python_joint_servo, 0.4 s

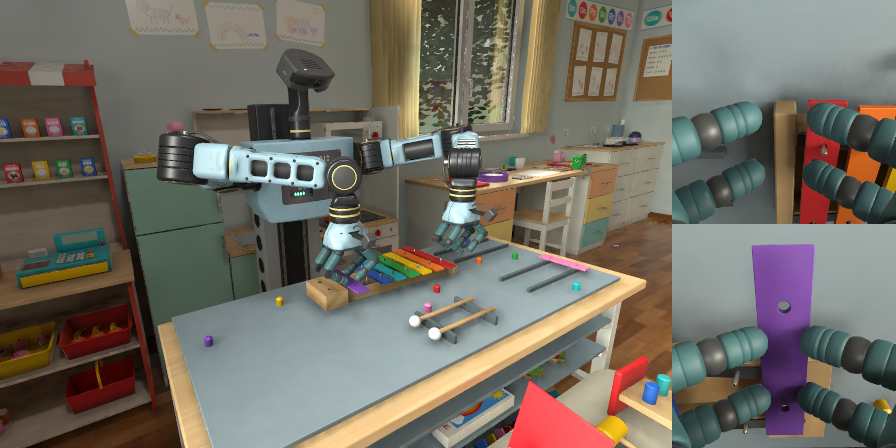R joints 106 34 -106 97 -78 82 -30, 483 -118 72, 1 0 -100, 0 -100 0, 15, tips 19 -15 109, 19 16 109, -19 16 109, -19 -15 109. L joints 106 47 -106 100 -80 83 -39, 488 202 68, 1 -1 -100, 0 -100 1, 21, tips 19 18 109, 19 -18 109, -19 -18 109, -19 18 109. Torso joints 541. Base. Camera 1058 -470 390, -83 48 -27, 51 86 -4
right.servo_j([1.853, 0.592, -1.843, 1.694, -1.360, 1.431, -0.517])
right.gripper.move(0.015)
right.move_thumb(0.019, -0.015, 0.109)
right.move_index(0.019, 0.016, 0.109)
right.move_middle(-0.019, 0.016, 0.109)
right.move_ring(-0.019, -0.015, 0.109)
left.servo_j([1.845, 0.828, -1.850, 1.746, -1.404, 1.454, -0.685])
left.gripper.move(0.021)
left.move_thumb(0.019, 0.018, 0.109)
left.move_index(0.019, -0.018, 0.109)
left.move_middle(-0.019, -0.018, 0.109)
left.move_ring(-0.019, 0.018, 0.109)
torso.move(0.541)
base.move(0.000, 0.000, 0.000)

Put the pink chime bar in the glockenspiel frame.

right.servo_j([1.872, 0.464, -1.833, 1.858, -1.346, 1.379, -0.236])
right.gripper.move(0.000)
right.move_thumb(0.019, -0.009, 0.104)
right.move_index(0.019, 0.006, 0.103)
right.move_middle(-0.019, 0.006, 0.103)
right.move_ring(-0.019, -0.006, 0.102)
left.servo_j([1.821, 0.951, -1.856, 1.523, -1.427, 1.489, -1.022])
left.gripper.move(0.020)
left.move_index(0.019, -0.019, 0.109)
left.move_ring(-0.019, 0.019, 0.109)
